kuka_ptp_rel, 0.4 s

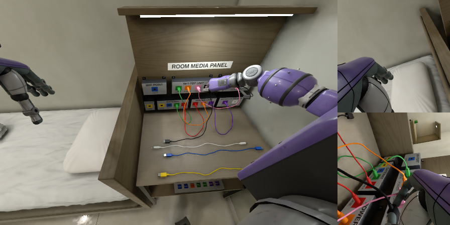R joints 21 78 -8 85 121 -40 -109, 512 -486 997, 64 -22 -73, 37 93 4, 7, tips 20 32 107, 18 61 109, 6 45 62, -10 44 55. L joints 98 45 -50 122 63 -108 61, 468 152 1187, 0 0 -100, -100 0 0, 96, tips 15 12 123, 21 -106 124, 4 -106 125, -13 -107 122. Torso joints 483. Base. Head -27 46. Camera 131 -36 1375, 62 -31 -72, -45 -89 0

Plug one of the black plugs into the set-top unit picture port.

R: GRIP(0.0)
R: SET_index({index_x 0.2, index_y 0.1, index_z 1.0})
